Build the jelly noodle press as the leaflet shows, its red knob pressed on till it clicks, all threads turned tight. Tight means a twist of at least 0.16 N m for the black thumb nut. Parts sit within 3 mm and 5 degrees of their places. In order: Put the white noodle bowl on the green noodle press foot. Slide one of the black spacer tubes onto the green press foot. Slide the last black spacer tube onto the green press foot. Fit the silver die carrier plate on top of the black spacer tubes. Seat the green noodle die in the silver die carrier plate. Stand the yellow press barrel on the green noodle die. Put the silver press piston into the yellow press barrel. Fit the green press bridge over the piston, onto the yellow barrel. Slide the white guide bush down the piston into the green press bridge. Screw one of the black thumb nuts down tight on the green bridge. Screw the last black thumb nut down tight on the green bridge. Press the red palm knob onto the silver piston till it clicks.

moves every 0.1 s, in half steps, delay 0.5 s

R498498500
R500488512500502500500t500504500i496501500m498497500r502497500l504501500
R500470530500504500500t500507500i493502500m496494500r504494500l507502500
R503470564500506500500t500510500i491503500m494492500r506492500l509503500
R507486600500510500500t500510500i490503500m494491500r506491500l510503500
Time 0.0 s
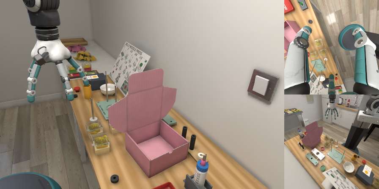C528 R435573394500600500431500572158t500410647i585472647m553573647r447573647l415472647e357454428

R510504622500512500500t500509500i490504500m494491500r506491500l510504500
R511512628500512500500t500506500i491503500m494492500r506492500l509503500
R511518630502510500500t500505500i496501500m498497500r502497500l504501500
R511520628502510500500i501500500m500501500r500501500l499500500
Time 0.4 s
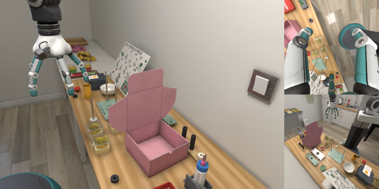C528 R435569398500600500432500574153t500415647i580474647m550568647r450568647l420474647e355453429

R510522626502510500500t500509501i480506500m488484500r512484500l520506500
R511520628502510500500t500497500i499500500m499499500r501499500l501500500
R511520628502510500500t500499499i500500499m500500499r500500499l500500499
R511520628502510500500t500503500i499501500m499499500r501499500l501501500
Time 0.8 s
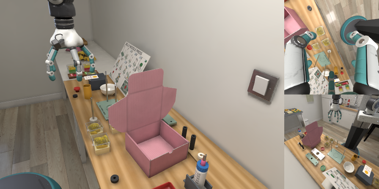C528 R438570425500600499439501579129t500426647i569478647m542558647r458558647l431478647e354451437

R510520626502510500500t500502499i504499499m502503499r498503499l496499499
R510520626502510500500
R510520626502510500500
R510520626502510500500t500499500
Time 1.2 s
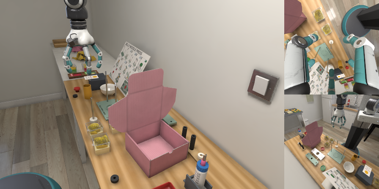C528 R441575452500600499445500583116t500430648i561480648m537552648r463552648l439480648e358453445

R510520626502510498500m501501500r499501500
R510520626502510498500
R510520624502510500500
R510522624502510500500
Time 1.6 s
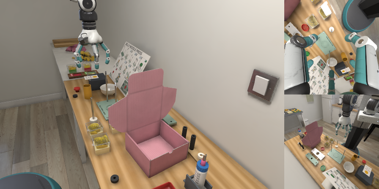C528 R444580480499600499452500587121t500431646i565479647m540555647r460555647l435479647e364457455

R509534618502510500500
R508554610502512500500
R509580588502512500500
R507604560502512500500
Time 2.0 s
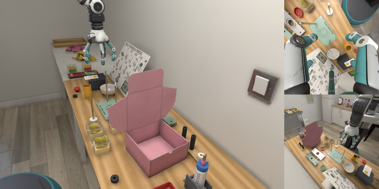C528 R447584508500600499458501591124t500430647i567478646m541556647r459556647l433478646e371464467

R503618532502512500500
R502622512502510498500
R502606498502508498500
R499580494502506500500
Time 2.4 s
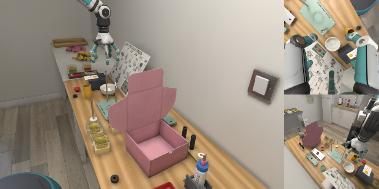C528 R449594533500600499466501594124t500430647i567478646m541556647r459556647l433478646e377476481

R499546494
R499518496
hold
R499498496
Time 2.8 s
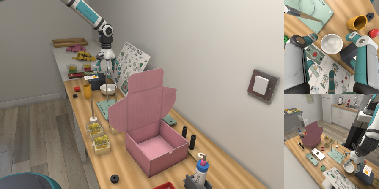C528 R450620540500600499474501597124t500430647i567478646m541556647r459556647l433478646e385493491

hold
hold
hold
R499496496
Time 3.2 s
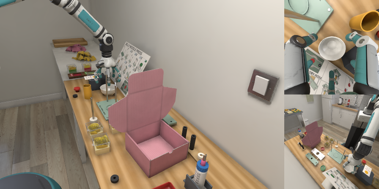C528 R450628540500600500476500597124t500430647i567478646m541556647r459556647l433478646e387500493

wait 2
R498502498
R499522504500492498500
R499544510500484498500
R499556508500484500500
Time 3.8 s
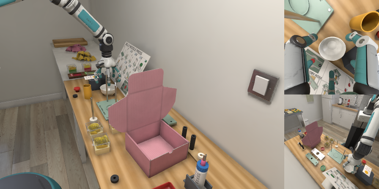C528 R450628540500600500476500597124t500430647i567478646m541556647r459556647l433478646e387500492

R499556504
R498544500
R500528498
R500512498
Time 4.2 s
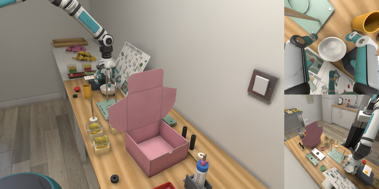C528 R450633541500600500470500595124t500430647i567478646m541556647r459556647l433478646e388504494

R500504498500498500500
R500498498
hold
Rt500503500i498501500m499498500r501498500l502501500
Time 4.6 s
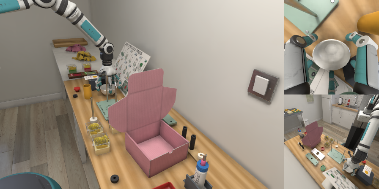C528 R450643542500600500467500594124t500430647i567478646m541556647r459556647l433478646e390511495

Rt500506500i495502500m497496500r503496500l505502500
Rt500509500i491503500m495493500r505493500l509503500
Rt500510500i489503500m494491500r506491500l511503500
Ri495501500m497496500r503496500l505501500
Rt500505500i495501500m497496500r503496500l505501500
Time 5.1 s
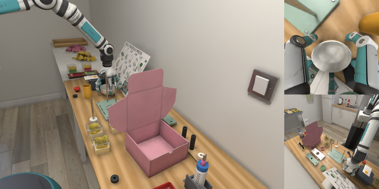C528 R450644542500600500466500594123t500430647i566478646m541556647r459556647l434478646e390513496

Rt500493500i498501500m499499500r501499500l502501500
Rt500501500i489504500m493491500r507491500l511504500
Rt500506499i484505498m490486498r511486498l516506498
Rt500512499i481506497m488483497r513483497l520507497
